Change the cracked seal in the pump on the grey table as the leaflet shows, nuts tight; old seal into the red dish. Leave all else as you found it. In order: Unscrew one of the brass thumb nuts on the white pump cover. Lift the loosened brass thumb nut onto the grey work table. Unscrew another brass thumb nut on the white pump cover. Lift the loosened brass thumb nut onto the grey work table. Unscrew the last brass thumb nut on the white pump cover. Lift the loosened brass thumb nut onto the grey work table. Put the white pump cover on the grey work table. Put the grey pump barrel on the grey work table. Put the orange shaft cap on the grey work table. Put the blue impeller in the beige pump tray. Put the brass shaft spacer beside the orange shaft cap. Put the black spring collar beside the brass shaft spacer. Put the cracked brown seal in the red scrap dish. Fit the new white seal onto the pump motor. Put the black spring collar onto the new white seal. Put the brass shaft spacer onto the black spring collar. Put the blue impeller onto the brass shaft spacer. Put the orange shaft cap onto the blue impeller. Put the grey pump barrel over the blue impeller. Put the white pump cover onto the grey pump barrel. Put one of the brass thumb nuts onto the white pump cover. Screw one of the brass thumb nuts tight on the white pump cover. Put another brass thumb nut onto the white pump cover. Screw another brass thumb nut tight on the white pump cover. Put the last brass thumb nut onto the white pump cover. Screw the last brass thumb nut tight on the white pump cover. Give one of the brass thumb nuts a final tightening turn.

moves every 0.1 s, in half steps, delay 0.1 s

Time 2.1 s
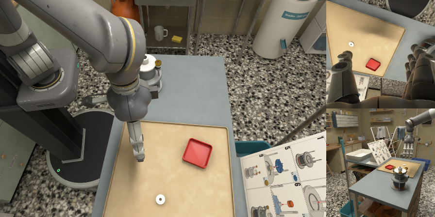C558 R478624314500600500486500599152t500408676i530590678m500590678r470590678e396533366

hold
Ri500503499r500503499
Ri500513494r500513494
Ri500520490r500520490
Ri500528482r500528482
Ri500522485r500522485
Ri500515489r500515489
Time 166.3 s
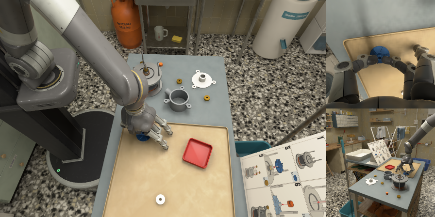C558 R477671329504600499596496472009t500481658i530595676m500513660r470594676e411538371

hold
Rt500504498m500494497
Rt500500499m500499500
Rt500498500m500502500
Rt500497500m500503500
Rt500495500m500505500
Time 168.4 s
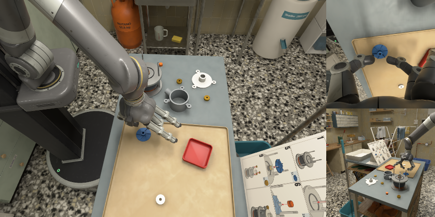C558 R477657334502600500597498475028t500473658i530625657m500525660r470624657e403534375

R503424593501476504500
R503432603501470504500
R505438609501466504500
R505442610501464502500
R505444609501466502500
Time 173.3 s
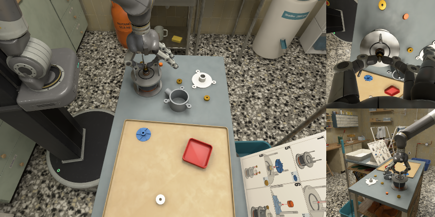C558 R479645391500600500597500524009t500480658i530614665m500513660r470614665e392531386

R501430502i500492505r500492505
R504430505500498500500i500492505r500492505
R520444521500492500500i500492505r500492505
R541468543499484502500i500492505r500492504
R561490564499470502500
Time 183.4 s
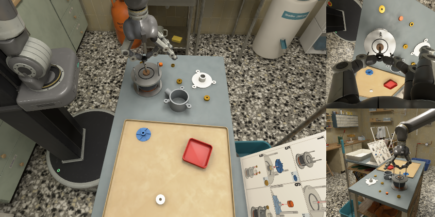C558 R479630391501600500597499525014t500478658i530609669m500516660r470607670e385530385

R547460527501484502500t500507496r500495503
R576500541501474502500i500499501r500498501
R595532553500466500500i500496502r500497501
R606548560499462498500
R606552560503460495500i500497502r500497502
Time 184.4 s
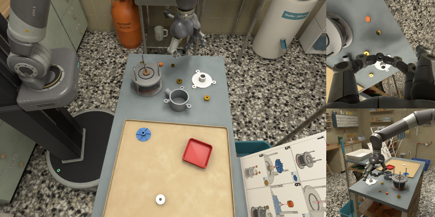C558 R518654413503600503572496569014t500478659i530601674m500516660r470598675e428545391

R502592501506500492500
R500574500i500496501
R498558499505500495500
R498538501
R499522498
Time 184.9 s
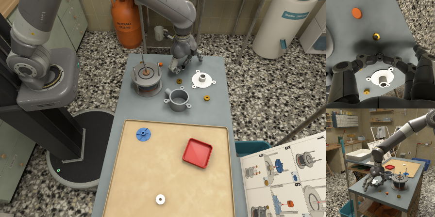C558 R519672414507600507572490569014t500478659i530595676m500516660r470594676e434549390

R499510498
R500504500
R500502500
hold
hold
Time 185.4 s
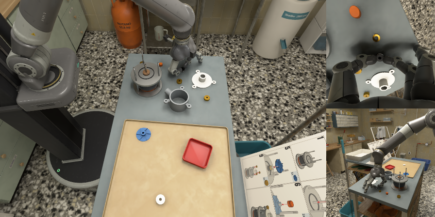C558 R519674414507599507572490569014t500478658i530595676m500516660r470594676e434550390

Rt500503498m500494497
Rt500500501m500499500
Rt500498500m500501500
Rt500497500m500503500
Rt500495500m500505500
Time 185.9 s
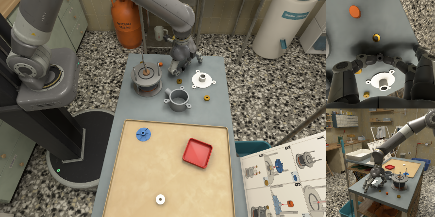C558 R519674414507599507572490569015t500478658i530595676m500516661r470594676e434550390

Rt500492500i500510495m500510500r500510495
Rt500491500i500519489m500512500r500519489
Ri500518490r500520488
Ri500514491r500519487
Rt500498500i500510493r500513490
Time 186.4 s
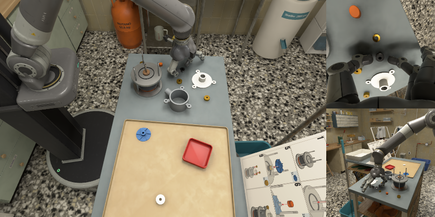C558 R519674414507599507572490569037t500468658i530613666m500529661r470612666e434550390

Ri500510492
Rr500505496
Ri500505496
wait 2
R500498500
R500490500498500501500
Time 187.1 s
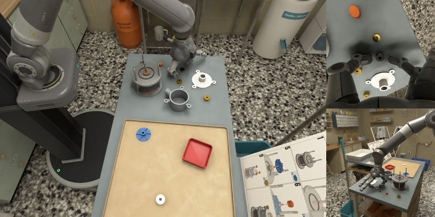C558 R519674414507599507572490569040t500467658i530625657m500530661r470624657e434550390

R500474500497500503500
R500452500497502505500
R498430499495508505500
R488410495495514505500
R479396491495520505500
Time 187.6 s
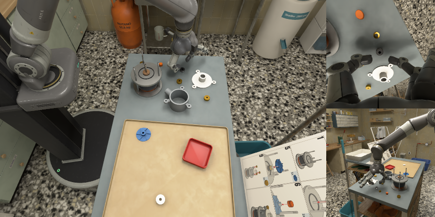C558 R518664413505600504574493567040t500467658i530625657m500530661r470624657e431547391

R466390480495526505500
R451394472496530507500
R434406462498530507500
R419422454499530504500
R410436450499530502500
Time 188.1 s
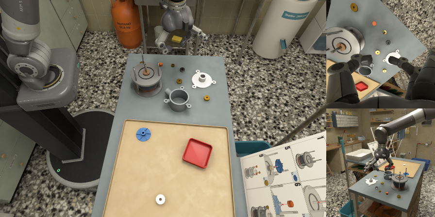C558 R507635407501600500588499548040t500467658i530625657m500530661r470624657e413537390

R407450449499528502500
R414470451499522504500
R424488457499514504500
R443508466499510504500
R466528480
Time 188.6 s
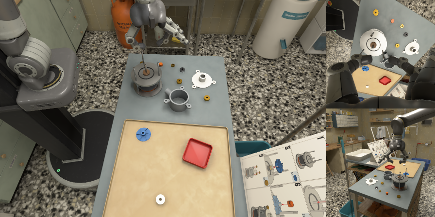C558 R482624393501600500597499526040t500467658i530625657m500530661r470624657e385530385

R485536492
R495524497500500500500
R498512499
hold
R500504500
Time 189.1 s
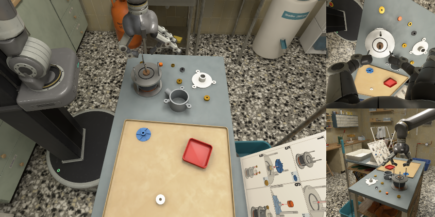C558 R478630391500600500597500525040t500467658i530625657m500530661r470624657e385530385

hold
R500500500
hold
hold
hold
R500516500
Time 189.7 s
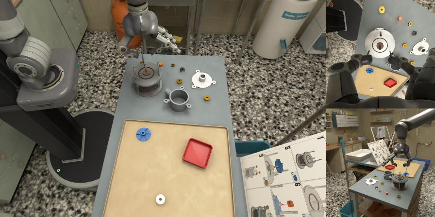C558 R479630391500600500597500525040t500467658i530625657m500530661r470624657e385530385

R500532500
R500546500
R500554500
R500558500500500500500
R499556498
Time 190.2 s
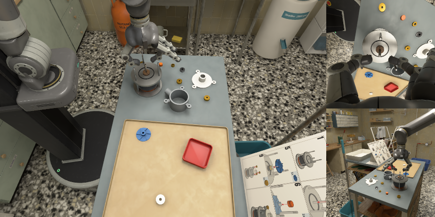C558 R479642391500600500597500525040t500467658i530625657m500530661r470624657e389530386

R499548498
R500540500
R500526500
R500514500
R498506501
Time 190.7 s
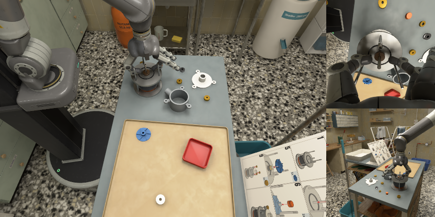C558 R479653391500600500597500525040t500467658i530625657m500530661r470624657e395531386

R500504500
R500502500
hold
hold
Rt500505500m500495500
Rt500506500
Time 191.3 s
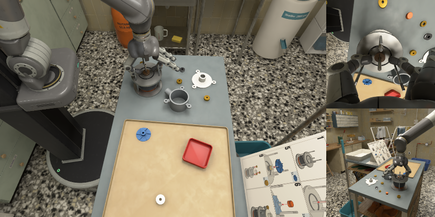C558 R479653391500600500597500525039t500468658i530625657m500530661r470624657e395531386

Rm500494500
Rt500504500m500494500
Rm500494500
Rt500503500m500494500
Rt500503500m500494500
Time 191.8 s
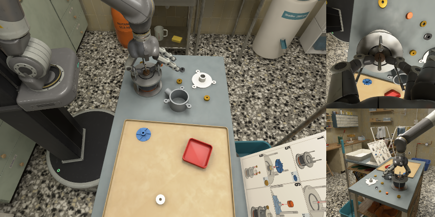C558 R479653391500600500597500525025t500473658i530625657m500521661r470624657e395531386

Rt500500499m500499499
Rt500501498i500499501m500496497r500499501
Rt500502498i500494505m500495497r500494505
R500498500t500503499i500493506m500494498r500493506
R500482500i500493506r500492506
R500462500t500505498i500492506m500493497r500492506
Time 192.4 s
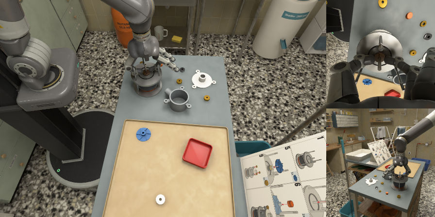C558 R479653391500600500597500525022t500473658i530619662m500519660r470619662e394531386

R500442500t500506498i500492506m500492497r500492506
R499428498t500507497i500493505m500491496r500492505
R500422500i500492505m500490496r500492505
R501424498501502502500t500507497i500493504m500489495r500492505
R510434483501512502500i500493504r500492505
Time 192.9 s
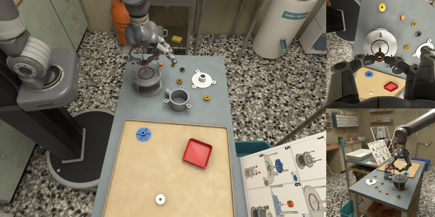C558 R479637391501600500597499525022t500474658i530610669m500519661r470608669e387530385

R522448461498528501500i500493504r500492505
R537474438500548500500i500493504r500493504
R549500420501566502500
R554518408501584502500i500496502
R555526406500596500500
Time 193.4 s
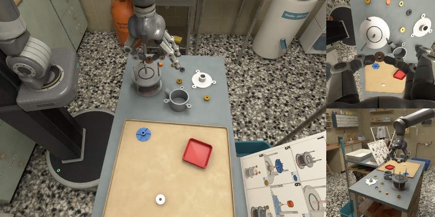C558 R486626378500600500599500489022t500474658i530600674m500519661r470598675e391531384

R550528411499602498500
R549528416498602499500i500498501r500499500
R548526418498602499500
R547526421499602498500
R545526421499600498500i500498500r500498500
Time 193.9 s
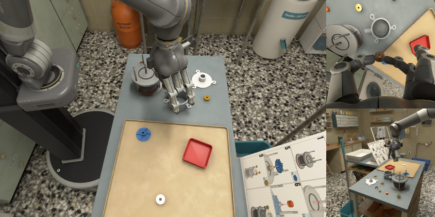C558 R501633353499600500546501411022t500474658i530597676m500519661r470596676e411536380

R546526419498600499500
R549528416498600499500
R551528413499600498500
R552530409499596496500
R554532408497588497500
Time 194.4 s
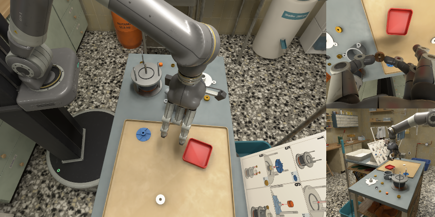C558 R516641328499600501443500418022t500474658i530595676m500519661r470594676e435551374

R548534418498572499500
R540536433499552498500
R527538455499528498500e529540469
R514536475499510498500
R506528490
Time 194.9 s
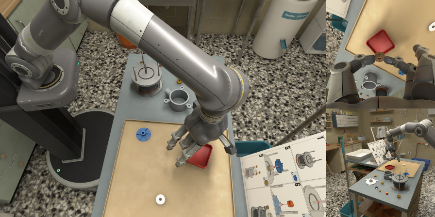C558 R526650310499600501410499456022t500474658i530595676m500519661r470594676e447564366

R502518499
R500508500498500499500
R500502500
R500500500
hold
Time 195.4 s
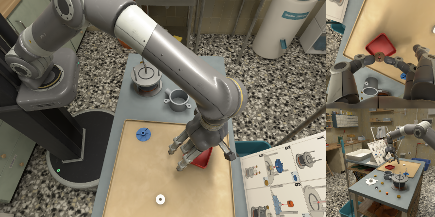C558 R527655309500600500410500457022t500474658i530595676m500519661r470594676e449566366

hold
R498514501500502500500
R498530501500504500500
R498544501500506500500
R496550501499506498500
R496548501500504500500
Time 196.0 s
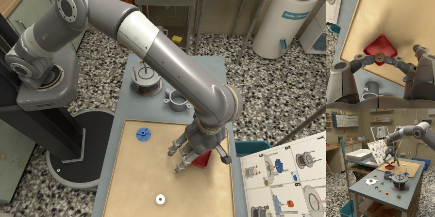C558 R526663309500600500408500460022t500474658i530595676m500519661r470594676e450567366

R498538501500502500500
R500524500
R500512500
hold
R500504500
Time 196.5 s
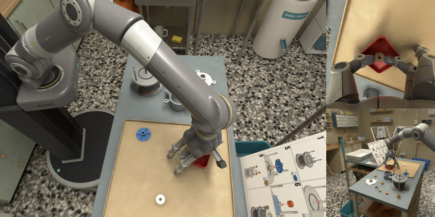C558 R526670309500600500408500461022t500474658i530595676m500519661r470594676e451570366

hold
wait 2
Rt500504498m500494497
Rt500500499m500499500
Rt500498500m500502500
Rt500497500m500503500
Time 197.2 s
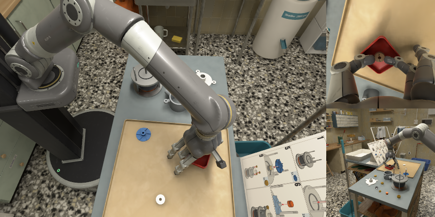C558 R526671309500600500408500461022t500473658i530595676m500519661r470594676e452570366

Rt500495500m500505500
Rt500492500i500514493m500511500r500514493
Rt500495500i500520489r500517491
Rr500521488
Ri500515489m500503499r500515490
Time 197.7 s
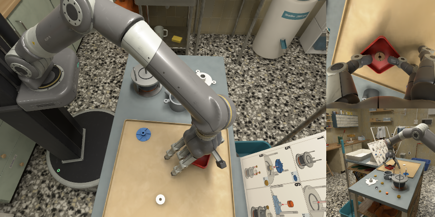C558 R526671309500600500408500461039t500467658i530609669m500529661r470607669e452570366

Ri500512491r500512491
Rt500501500r500509493
Ri500505496
R500490500i500502498
R499474498r500501499
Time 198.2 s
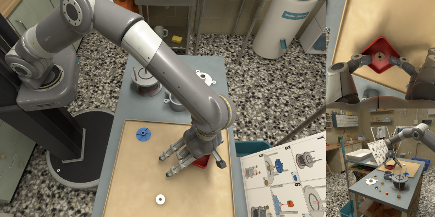C558 R526670309500600500408500461040t500467658i530624658m500531660r470624657e451570366

R488464487500480500500
R471466469500444500500
R464474458500418500500
R464486458502408499500
R465494462501406502500
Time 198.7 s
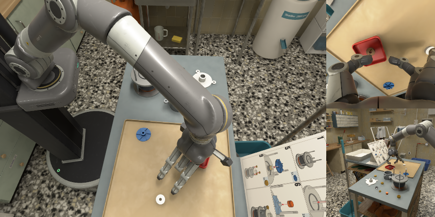C558 R520663302500600500436500424040t500467658i530625657m500531660r470625657e446565361

R467494463500404500500
R470496467500402500500
R470496467500402500500
R470496467501404502500
R470496467501406502500
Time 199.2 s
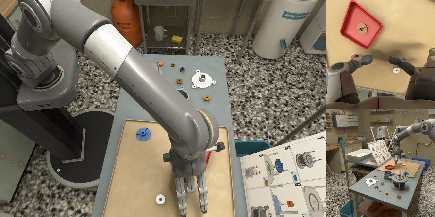C558 R510661291500600500534500406040t500467658i530625657m500531660r470625657e437561349

R473496468500408500500
R471496469500408500500
R468496467500408500500
R468498465500408500500
R467500461500408500500
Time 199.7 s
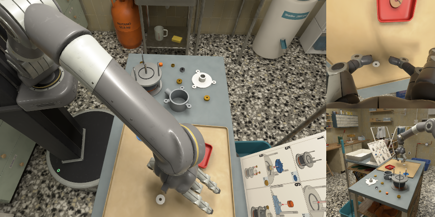C558 R502661281500600500595500469040t500467658i530625657m500531660r470625657e429559340

R461504457501410502500
R461510455501418502500e468508459
R470520465500450500500e478510467
R482528478500484500500
R494524493
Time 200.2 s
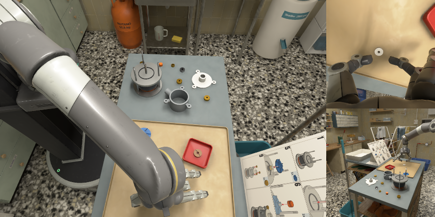C558 R493665271500600500596500527040t500467658i530625657m500531660r470625657e423561332

R498516499
hold
R500502500
hold
R501502502
hold
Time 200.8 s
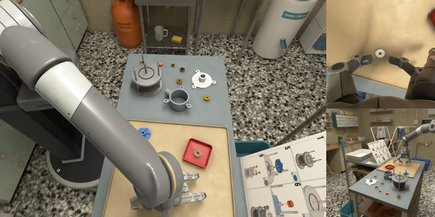C558 R493667271500600500596500526040t500467658i530625657m500531660r470625657e423562331

R500500500
hold
hold
R500516500
R500532500
R500530500
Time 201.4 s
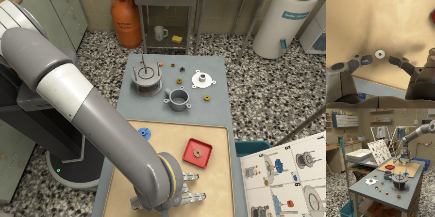C558 R493671271500600500597500526040t500467658i530625657m500531660r470625657e424563330

R500518500
R501508502
R500504500
R500502500
hold
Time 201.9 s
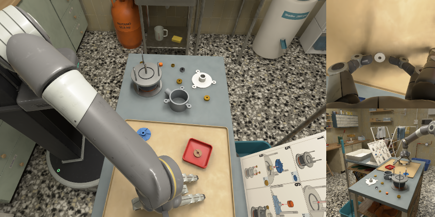C558 R493674271500600500597500526040t500467658i530625657m500531660r470625657e425564330

hold
Rt500504500m500496500
Rt500505500m500495500
R500500500t500505500
Rt500504500m500495500
Rm500495500
Rt500503500m500495500
